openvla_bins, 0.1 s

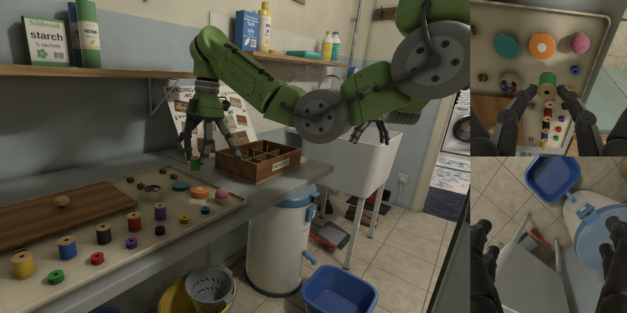R 603 -71 1194, -5 95 30, -100 -2 -9, 126, tips 18 -74 147, 18 74 147, -18 74 147, -18 -74 147. L -85 -7 672, -11 96 24, 79 23 -57, 126, tips 18 103 129, 18 -105 127, -18 -21 155, -18 19 155. Base. Camera 331, 5 -95 -31

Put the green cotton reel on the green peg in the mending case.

128 128 128 128 128 128 255 128 128 128 128 128 128 128 128 128 128 128 128 136 123 144 127 135 131 255 128 128 128 128 128 128 128 128 128 128 128 128 128 128 128
